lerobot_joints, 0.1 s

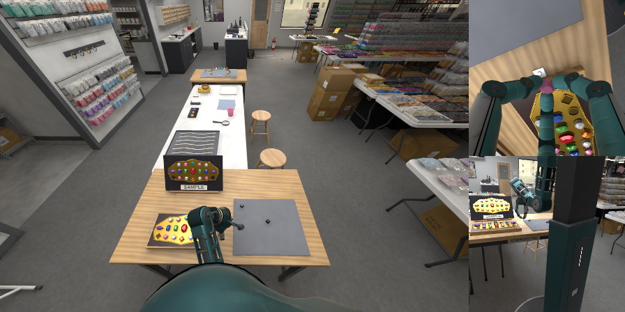R joints -1 -1 118 -39 -100 -120, 379 -62 85, 0 -1 -100, -32 95 -1, 15, tips 0 -16 152, 15 8 152, -13 8 152. Torso joints 791. Base. Head -19 45. Camera 106 -27 833, 67 -24 -71, -33 -94 0
{"j1.pos": -1.5, "j2.pos": -1.3, "j3.pos": 118.2, "j4.pos": -39.3, "j5.pos": -100.2, "j6.pos": -120.1, "grip.pos": 10, "thumb_x.pos": 0.0, "thumb_y.pos": -15.5, "thumb_z.pos": 151.7, "index_x.pos": 14.6, "index_y.pos": 8.4, "index_z.pos": 151.6, "middle_x.pos": -13.3, "middle_y.pos": 7.7, "middle_z.pos": 151.8, "t1.pos": 791.5, "forward.pos": 0.0, "left.pos": 0.0, "turn_left.pos": 0.0, "pan.pos": -19.4, "tilt.pos": 45.0}

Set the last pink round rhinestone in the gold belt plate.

{"j1.pos": -13.7, "j2.pos": 1.6, "j3.pos": 113.9, "j4.pos": -41.7, "j5.pos": -105.3, "j6.pos": -111.4, "grip.pos": 0, "thumb_x.pos": 0.0, "thumb_y.pos": -6.6, "thumb_z.pos": 147.7, "index_x.pos": 2.7, "index_y.pos": 1.5, "index_z.pos": 145.6, "middle_x.pos": -0.4, "middle_y.pos": 0.7, "middle_z.pos": 144.7, "t1.pos": 791.5, "forward.pos": 0.0, "left.pos": 0.0, "turn_left.pos": 0.0, "pan.pos": -19.4, "tilt.pos": 45.0}
